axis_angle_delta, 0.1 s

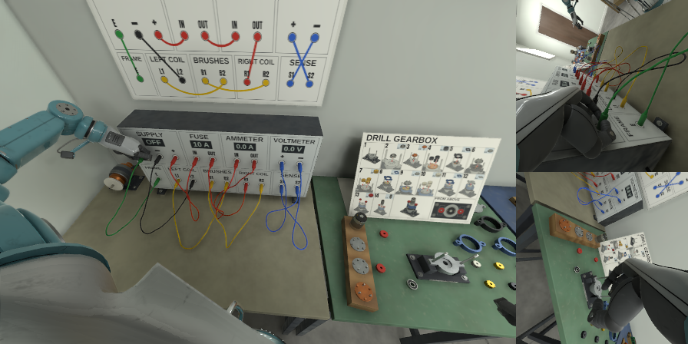R 373 -372 163, 30 -25 -92, 66 75 1, 11, tips 18 28 106, 17 66 108, 6 43 74. L 360 617 181, 42 11 -90, -27 96 0, 0, tips 23 -37 104, 19 -57 108, 7 -45 63. Base. Head 29 46. Camera 105 36 626, 62 34 -71, 48 -88 0

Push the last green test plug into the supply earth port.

right position: 0.3 0.1 0.0; rotation: -0.51 0.86 0.03 0.2; gripper: 1.1; thumb: 0.0 0.0 0.0; index: 0.0 0.0 -0.1; middle: 0.0 0.0 0.0
left position: 1.0 0.5 0.3; rotation: 0.47 -0.82 0.33 1.1; thumb: -0.2 -2.3 -1.6; index: 0.6 2.4 -1.8; middle: 0.0 0.0 0.1
base: 0.0 0.0 0.0
